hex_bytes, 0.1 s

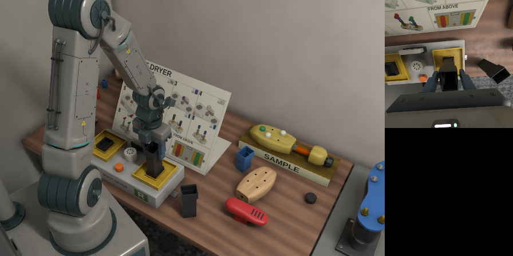R -113 898 857, 0 100 0, 84 0 -55, 51. Base. Camera 1059, 0 68 73, 100 -1 0

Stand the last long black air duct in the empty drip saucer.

803800780800800800884800800800
